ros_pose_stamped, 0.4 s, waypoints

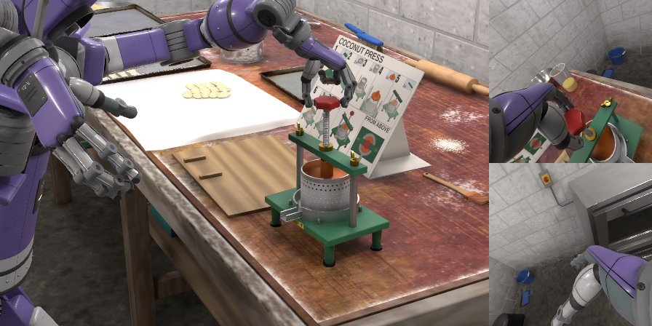R 302 -458 1324, 72 32 -61, 12 -93 -34, 96, tips 15 -12 123, 21 106 124, 4 106 125, -13 107 122. L 584 270 1118, 0 0 -100, -100 -8 0, 57, tips 15 -11 124, 24 -83 126, 7 -83 125, -10 -40 66. Base. Camera 470 -1335 1678, -3 92 -40, 100 3 -3
right_pose: {position: {x: 0.3024, y: -0.4583, z: 1.3240}, orientation: {x: -0.898, y: 0.012, z: -0.400, w: 0.182}}
right_gripper: {position: 0.0960}
right_thumb: {thumb_x: 0.0149, thumb_y: -0.0120, thumb_z: 0.1231}
right_index: {index_x: 0.0211, index_y: 0.1056, index_z: 0.1242}
right_middle: {middle_x: 0.0039, middle_y: 0.1063, middle_z: 0.1253}
right_ring: {ring_x: -0.0125, ring_y: 0.1067, ring_z: 0.1216}
left_pose: {position: {x: 0.5841, y: 0.2698, z: 1.1182}, orientation: {x: -0.735, y: 0.679, z: 0.001, w: 0.000}}
left_gripper: {position: 0.0570}
left_thumb: {thumb_x: 0.0155, thumb_y: -0.0107, thumb_z: 0.1244}
left_index: {index_x: 0.0238, index_y: -0.0829, index_z: 0.1258}
left_middle: {middle_x: 0.0067, middle_y: -0.0826, middle_z: 0.1255}
left_ring: {ring_x: -0.0098, ring_y: -0.0402, ring_z: 0.0657}
base: {forward: 0.0000, left: 0.0000, turn_left: 0.000}

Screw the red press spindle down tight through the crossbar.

right_pose: {position: {x: 0.3023, y: -0.4582, z: 1.3243}, orientation: {x: -0.898, y: 0.012, z: -0.400, w: 0.182}}
left_pose: {position: {x: 0.5848, y: 0.2691, z: 1.1186}, orientation: {x: -0.927, y: 0.375, z: 0.000, w: -0.002}}
left_gripper: {position: 0.0457}
left_thumb: {thumb_x: 0.0149, thumb_y: -0.0146, thumb_z: 0.1244}
left_index: {index_x: 0.0238, index_y: -0.0759, index_z: 0.1258}
left_middle: {middle_x: 0.0067, middle_y: -0.0752, middle_z: 0.1255}
left_ring: {ring_x: -0.0098, ring_y: -0.0403, ring_z: 0.0653}
base: {forward: 0.0001, left: -0.0001, turn_left: 0.000}
